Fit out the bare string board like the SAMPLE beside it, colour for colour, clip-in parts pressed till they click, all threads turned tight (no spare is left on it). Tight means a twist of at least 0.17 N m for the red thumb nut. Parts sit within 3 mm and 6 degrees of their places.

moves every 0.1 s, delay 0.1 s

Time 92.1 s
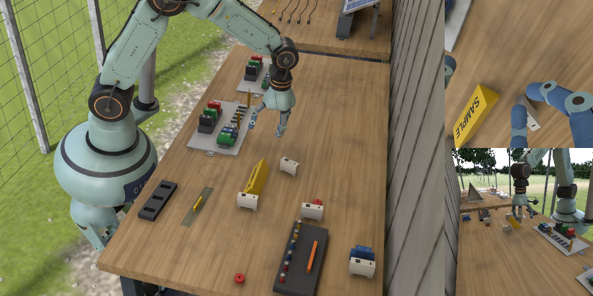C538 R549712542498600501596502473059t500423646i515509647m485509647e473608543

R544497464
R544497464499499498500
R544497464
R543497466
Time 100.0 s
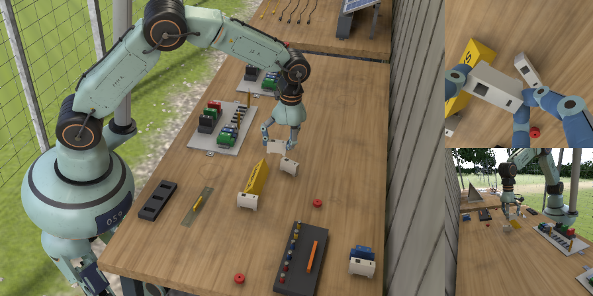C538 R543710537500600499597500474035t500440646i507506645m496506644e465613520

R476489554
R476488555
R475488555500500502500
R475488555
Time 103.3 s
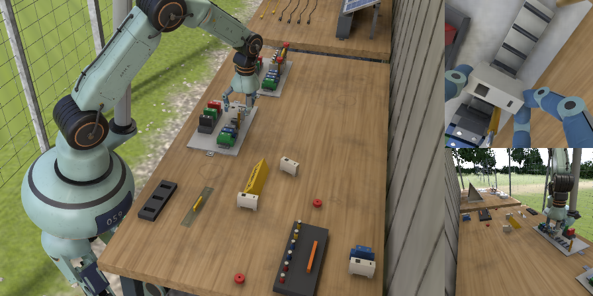C538 R519725591499600501596501472034t500442646i505507645m496507644e463615544

R500506500
R500506500
R500506500
R500508500
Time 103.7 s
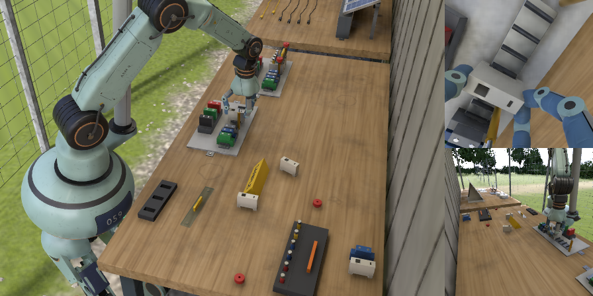C538 R519727591499600501596501472034t500441646i505507645m496507644e464616544

R500511500
R500514500
R500517500
R500517500
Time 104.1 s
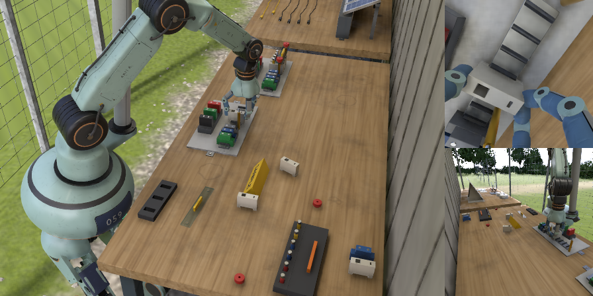C538 R520729591498600502596502472034t500441646i505506644m496506644e465617545

R500516500
Ri469479468m530479468
Rm530479469
R499510500
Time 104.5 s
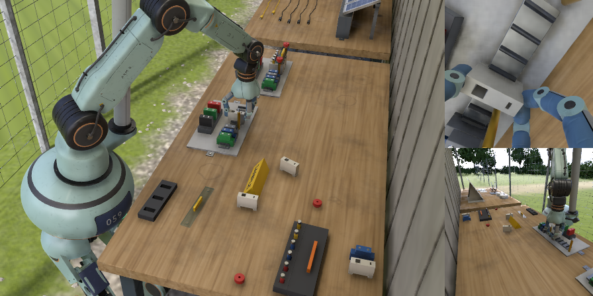C538 R520729591498600502596503472034t500440646i505506644m496506643e465618545

R499506501
R500503501
R500500500
R500500500
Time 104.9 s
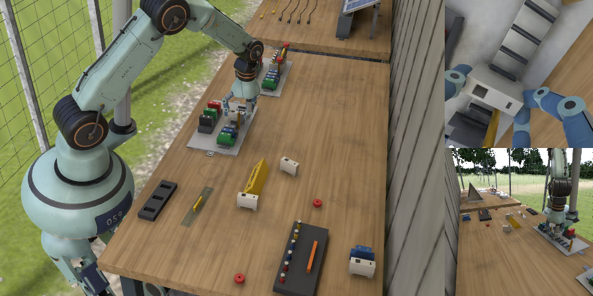C538 R519729591498600501596502472034t500441646i505506644m496506644e465617545

hold
hold
Rt500493501i501497499m498497499
Rt500485499i510502503m489502503
Rt500482497
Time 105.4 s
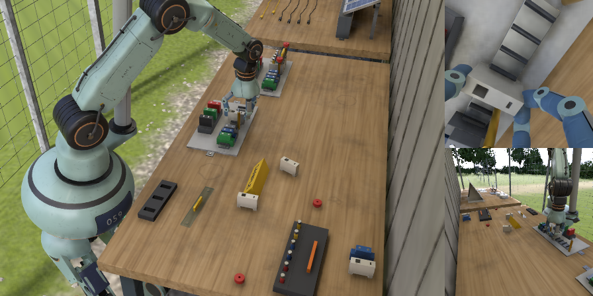C538 R520729591499600501596502472037t500438646i506506644m494506644e465617545

Rt500482496i510503502m490503502
Rt500491499i506502501m491503502
Rt500497501i502501500m497501500
Rt500501503i499500500m501500500
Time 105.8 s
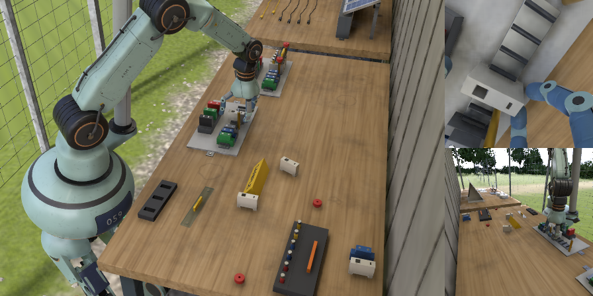C538 R519729591499600501596501472064t500419643i516509647m483509647e464617545

Rt500503503
Rt500503502
hold
hold
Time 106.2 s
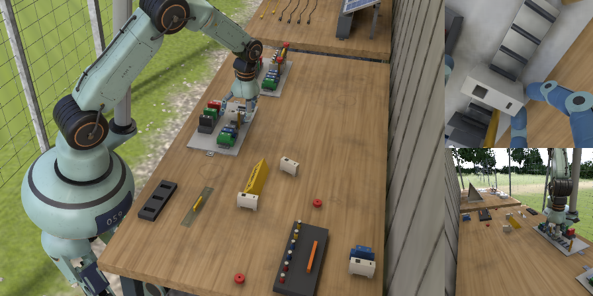C538 R520729591499600501596501472060t500422646i515509647m485509647e464617545

R501498500t500501500
R502495500
R501490499
R501483497
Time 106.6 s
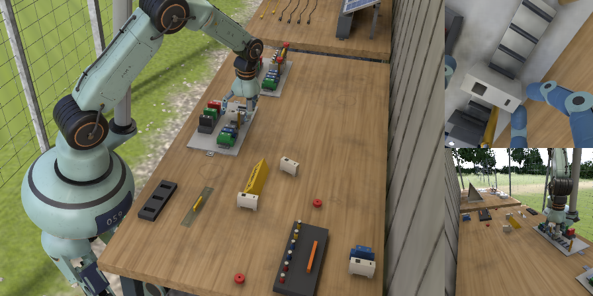C538 R520727591499600501596501472059t500423646i515509647m485509647e464616544

R505471492
R510462483
R517465470500502500500
R522476459499505500500
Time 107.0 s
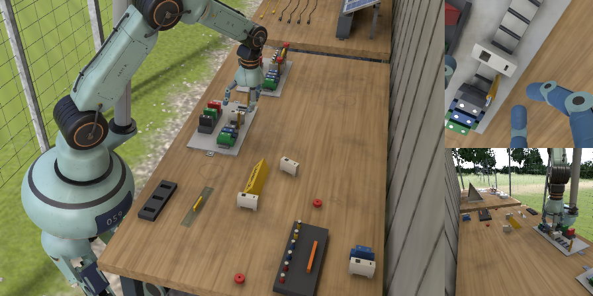C538 R524713583499600501596501471059t500423646i515509647m485509647e460612538

R527488453499509500500
R528498452500510500500
R528505451500511500500
R528509451499512500500
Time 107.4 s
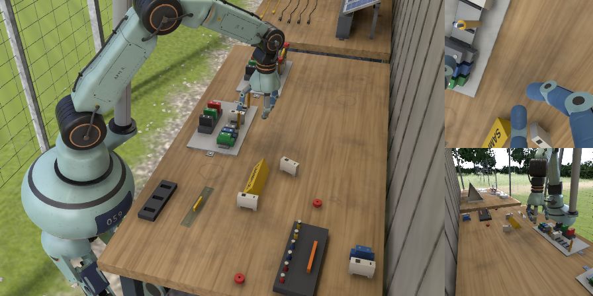C538 R537711559499600501589502455059t500423646i515509647m485509647e463612529

R528512452499513499500
R528512452499512499500
R527512451499511499500
R527512452499510499500
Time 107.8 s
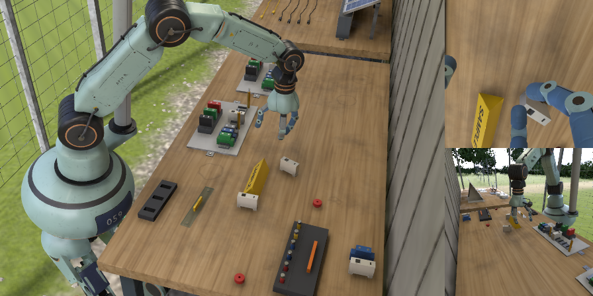C538 R549716538500600501580501440059t500423646i515509647m485509647e470617522

R524512457499508499500
R520510464499506500500
R514506475
R509504485
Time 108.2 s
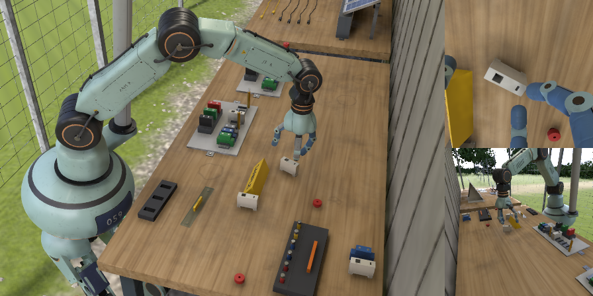C538 R556720524499600500576501435059t500423646i515509647m485509647e476624517

R504502494
R501500498500500499500
hold
hold
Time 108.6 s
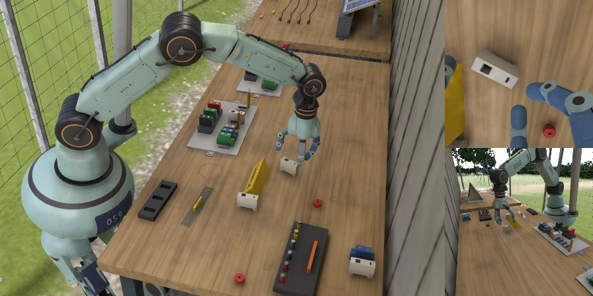C538 R557720523500600500576500435059t500423646i515509647m485509647e476624516

R500505500t500498500
R500511501
R500517501
R500520500
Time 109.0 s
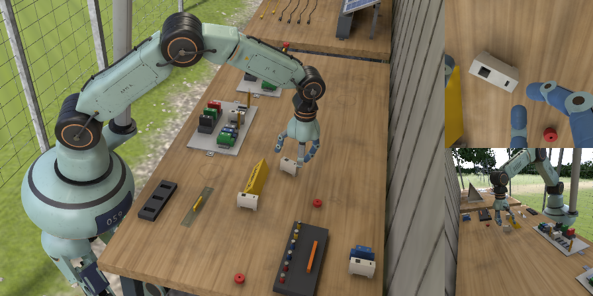C538 R557724523500600500576500435060t500421646i515509647m485509647e478626516

R499517500
R499512500
hold
R500501500
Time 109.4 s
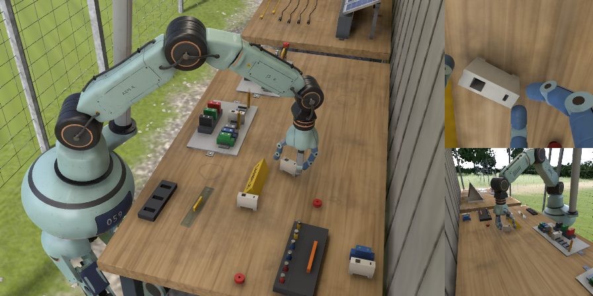C538 R557730523500600500576500435060t500421646i515509647m485509647e479628516

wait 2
Rt500517500i496497500m504497500
hold
Rt500515500i495497500m505497500
Rt500510500i495497500m505498500
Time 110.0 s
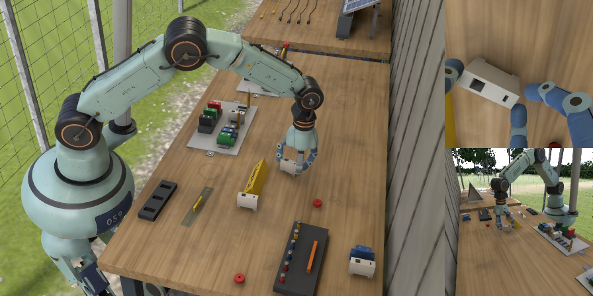C538 R557730523500600500576500435044t500437647i512507647m488507647e479628516

Rt500505500i499500500m503499500
Rt500513500i490494494m510494494
Rt500522499i480487486m519488486
Rt500529497i474483479m525483479
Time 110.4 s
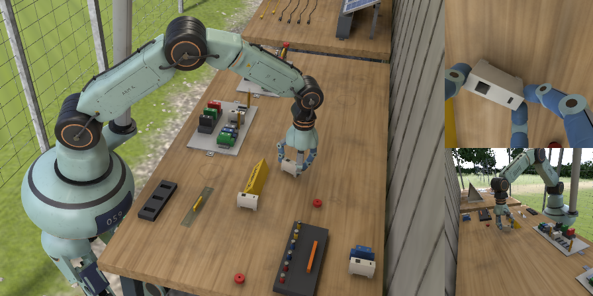C538 R557730523500600500576500435039t500440646i509507646m492507646e479628516

Ri479484482m520483482
Ri482484484m519484484
hold
R500498500m518483484
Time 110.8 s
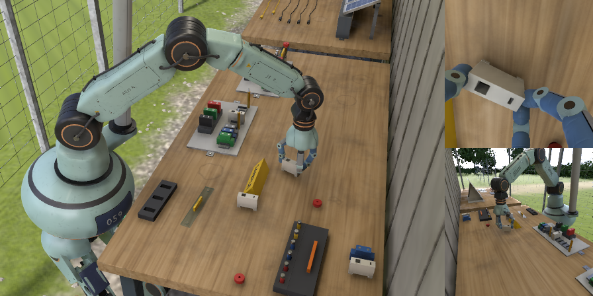C538 R557730523500600500576500435035t500441646i505506645m494507644e479628516

R500496501
R499491505
R498487512500499500500i483483484m518482484
R495485529500496501500
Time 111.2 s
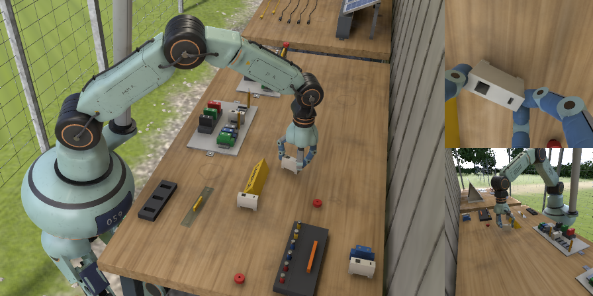C538 R556726525500600500576500435035t500440646i505506644m494506644e478626517

R491485547500494501500
R488485556500493500500i484483485m517482485
R486484558501492500500
R482484557501490501500
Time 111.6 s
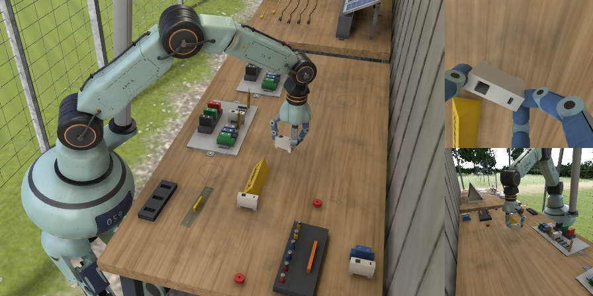C538 R551718551500600500584500445035t500440646i505506644m494506644e475623526

R479485556501489501500
R475485555501490501500i485483486m516482485
R471485552501490501500
R465485549501490500500
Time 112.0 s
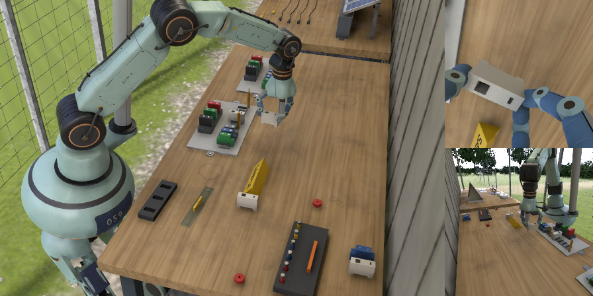C538 R540712575499600501591501459035t500440646i505506644m494506644e469619536

R461486547501491500500
R459489544501493501500i486482487m515481486
R461496541501495501500
R472516529501497501500
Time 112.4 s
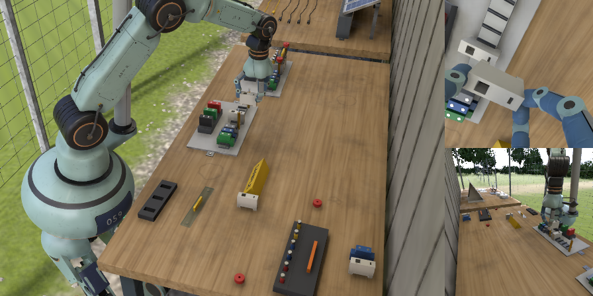C538 R523709594499600501595501468035t500440646i506505645m494506644e461613542

R486534515
R496533505
R500521501t500528497i487483487m513481486
R500510499
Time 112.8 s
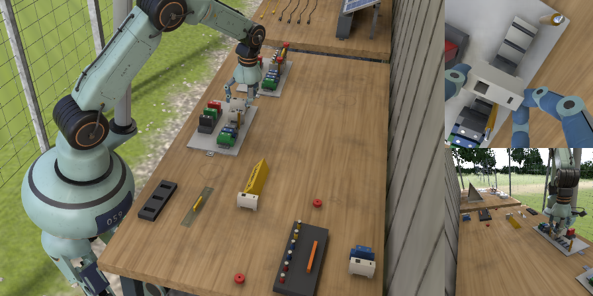C538 R521721596498600502595502468035t500439646i506505645m494505644e463616546

hold
hold
Ri488483488m513481487
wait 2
Rm512481488
hold
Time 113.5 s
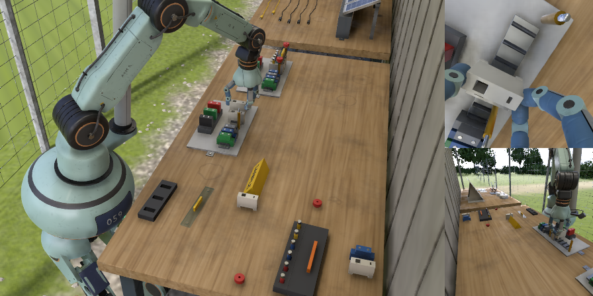C538 R521721596498600502595502468035t500439646i506505644m494505645e463617546

Ri489483489m511481488
hold
Rt500539494i485481485m515479484
R500501500499500499500t500547489i478478476m523476475
R501503500i477477475m523475474
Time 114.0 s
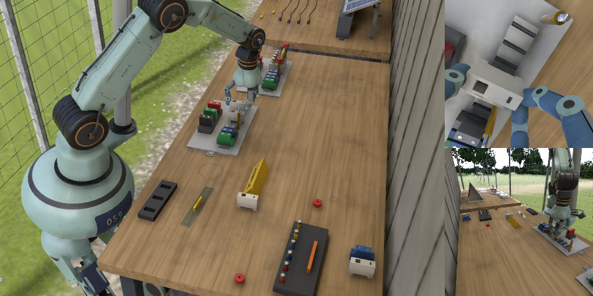C538 R521721596499600501595502468035t500440646i506505644m494505645e463617546

R501505500t500542492
R501507500
R500508500
R500507500i478476476
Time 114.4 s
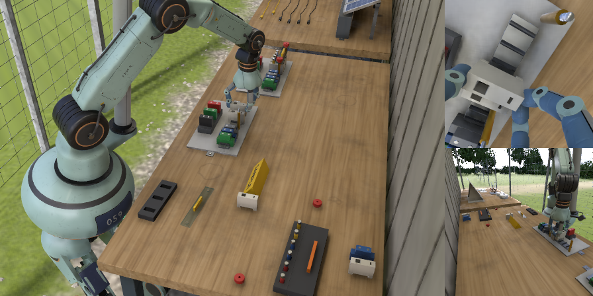C538 R521724596499600501595501468034t500440646i505505644m494505644e464618547

R500506500
R500505500
R500505500
R500506500
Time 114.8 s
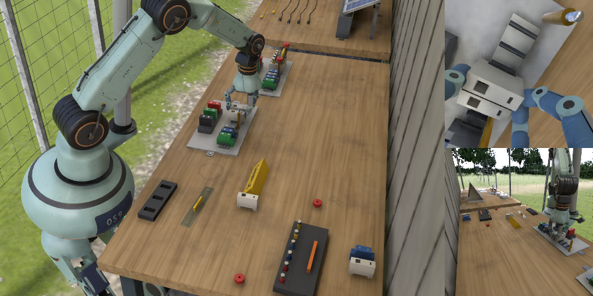C538 R521727596499600501595501468034t500440646i505505644m494505644e465619547

R500508500i479476477m521474475
R500511500
R500514501
R499516501i480477478m521475476
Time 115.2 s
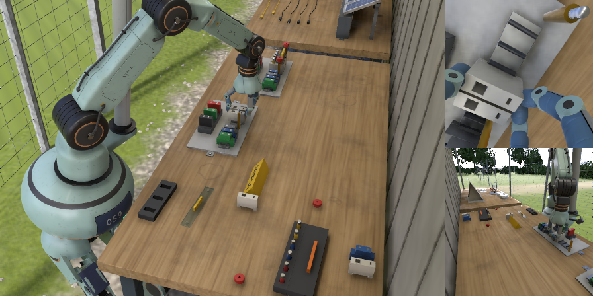C538 R522728595499600502595502469034t500439645i505504644m494504644e466620548

R499515501t500544493i470481469m531481469
R499517501
hold
R500514500
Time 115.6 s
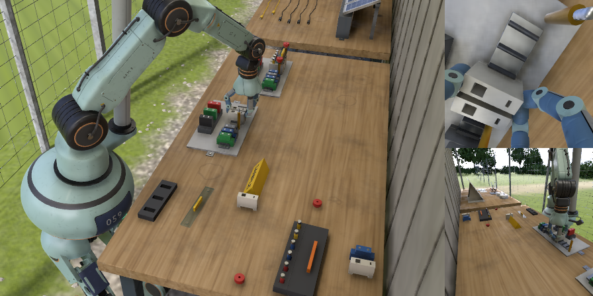C538 R521729596498600502595503469034t500439645i504505643m495505644e466620548

R500510500
R500505500
R500502500
R500500500
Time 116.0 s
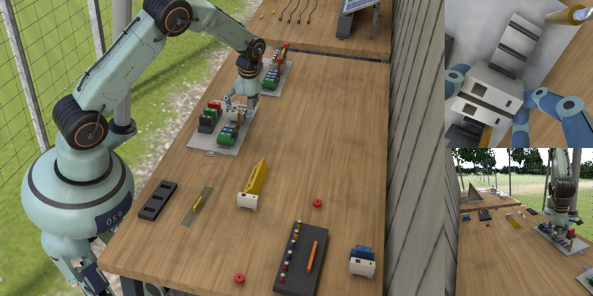C538 R521729596498600502595503469034t500440645i504505643m495505644e466620548

R500499500
hold
hold
Rt500518500i485488488m516488487
Rt500486499i511503503m490503503
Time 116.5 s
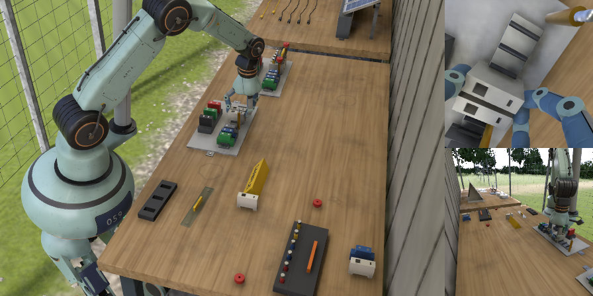C538 R521729596499600501595502469034t500440645i504506644m495506644e466619548

Rt500483498
Rt500481496m491503502
Rt500488498i507502501m493502501
Rt500497501i502501500m497501500
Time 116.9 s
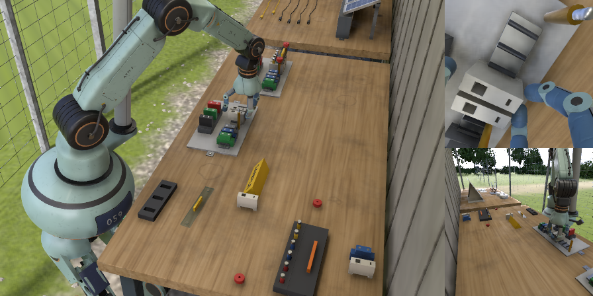C538 R521729596499600501595501468060t500420643i515508646m486508646e466619548

Rt500501503m499500500
Rt500503503m501500500
hold
Rt500502501
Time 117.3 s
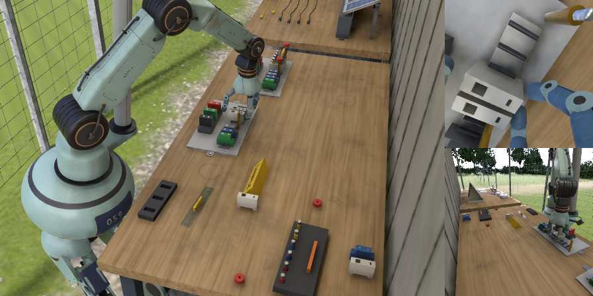C538 R521729596499600501595501468059t500422646i515509646m485509646e466619548

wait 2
R501499500
R502495500
R501488499
R501481495
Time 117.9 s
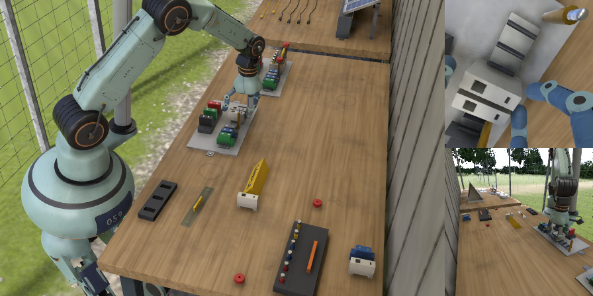C538 R522725595499600501595501468059t500423646i515509646m485509646e465618547

R501474480
R502471463
R503482449
R504495441499499500500
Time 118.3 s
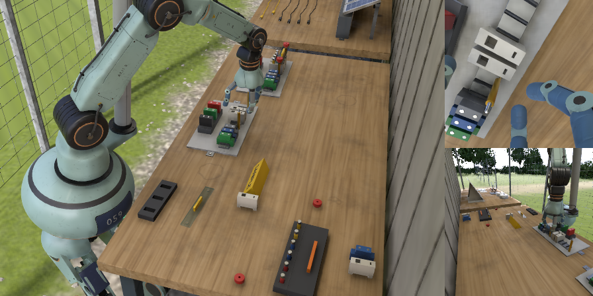C538 R522716581499600501595501468059t500423646i515509646m485509646e460611537

R504502438
R503503437
R503503437
R503503437499499500500
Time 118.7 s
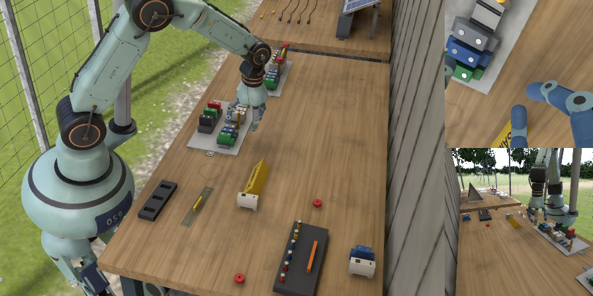C538 R523717554499600501595501469059t500423646i515509646m485509646e456607525

R504503437
R504502438
R504503438
R504503437498499499500
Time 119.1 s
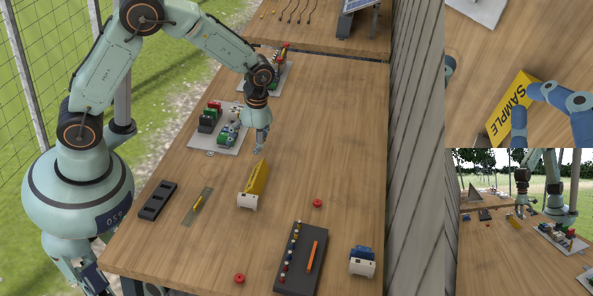C538 R524718526499600501595501470059t500423646i515509646m485509646e454606515

R503503437
R503502438
R503502443
R503502451
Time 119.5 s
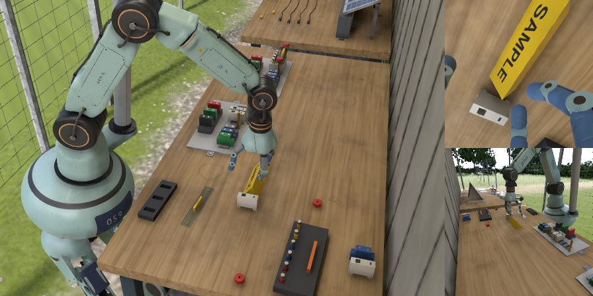C538 R525719497500600501596500471059t500423646i515509646m485509646e454606506

R502502465
R502501479
R501501491
hold
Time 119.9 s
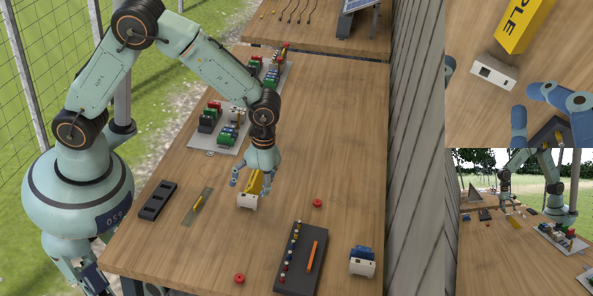C538 R526720489500600500596500471059t500423646i515509646m485509646e455608502

R500500500
hold
R500501500t500499500
R500505500
R499510499t500499500
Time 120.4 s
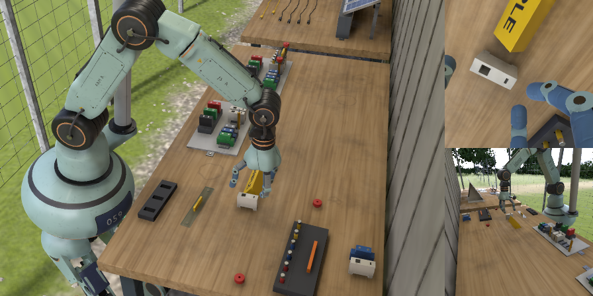C538 R526721489500600500596500471059t500422646i515509646m485509646e455608502

R499516499500499500500
R499520499
R499517500
R500511500
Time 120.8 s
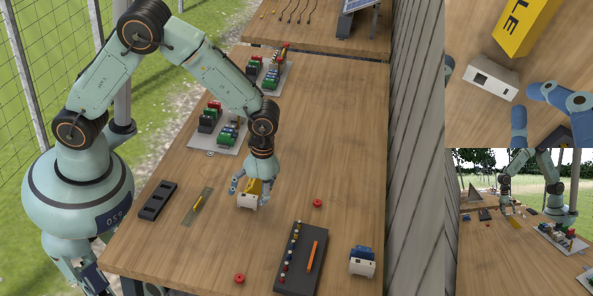C538 R525728489500600500596500472060t500421646i515509646m485509646e459610501

R500505500
hold
hold
Rt500511501i496498500m504498500
Rt500517500
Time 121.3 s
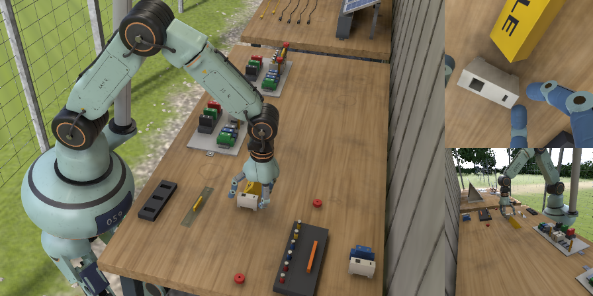C538 R525729488500600500596500472054t500427647i514508646m487508647e459611501

Rt500516500m504498500
Rt500513499i496498500m504497500
Rt500505500i496498500m504497500
Rt500509500i495496497m505496497
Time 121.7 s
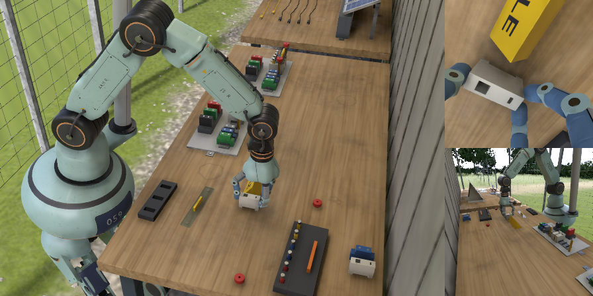C538 R525729489500600500596500472042t500439646i511507647m489507648e459611501

Rt500518500i485490490m515490489
Rt500527498i477486482m523485481
Rt500529497i478485482m522484481
Rt500529497i482485485m518485485
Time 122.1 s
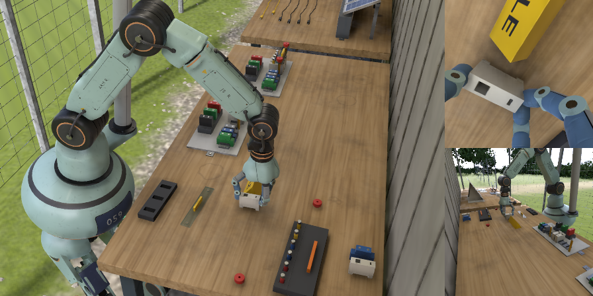C538 R525730489500600500596500472035t500441646i506507644m495507644e459611501

Rt500528497i483484486m519485484
R500498500
R500495500
R500490500
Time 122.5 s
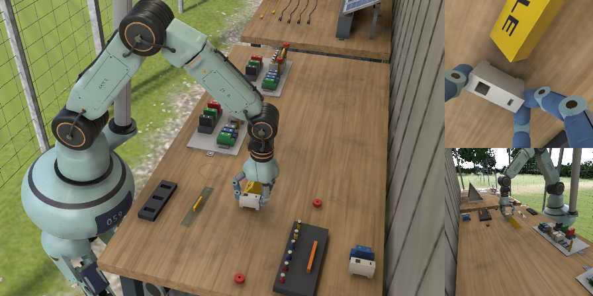C538 R525729488500600500596500472035t500441646i506507644m495507644e459611501

R500482501
R500469506i484483486
R499460514
R498466531
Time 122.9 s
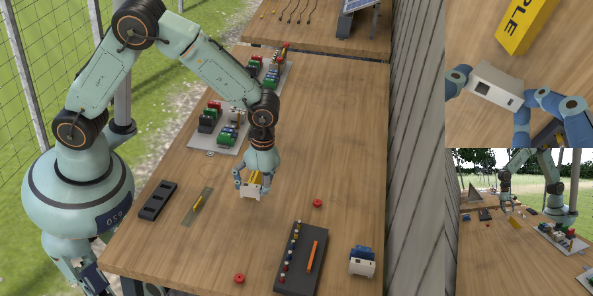C538 R525716491500600500596500472035t500441646i506507644m495507644e453606504

R498479548500500501500
R498489556
R498493558i485482486
R498494558
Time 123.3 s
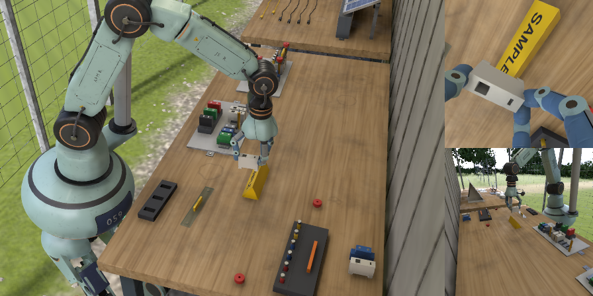C538 R524709517500600499596500472035t500441646i506507644m495507644e449603511

R498495558501500501500
R498495558
R498495558
R498495558i486481486
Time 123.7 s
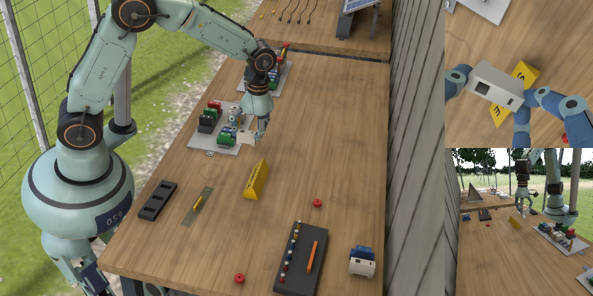C538 R524707542499600499596501472035t500441646i506507644m495507644e451603519

R498494558
R498494558501499501500
R498495558
R498495558
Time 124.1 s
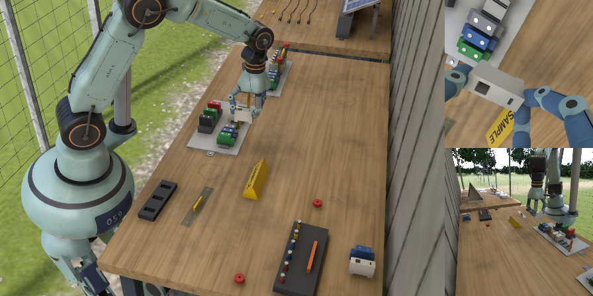C538 R524705565498600499596502472035t500441646i507506644m496507644e455606528

R498495558
R497495558i487480487
R497497557
R498509552502500501500
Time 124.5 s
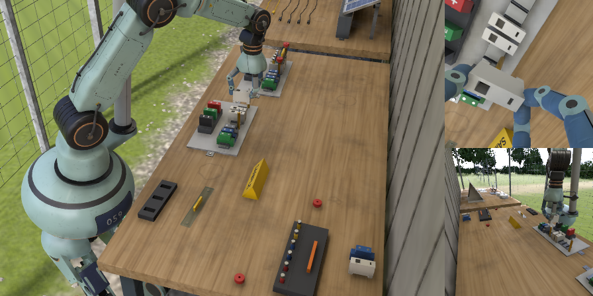C538 R523703593498600499596502472035t500441646i507506644m496506644e459611541

R499524542
R500535525501500500500
R500538509
R500530500
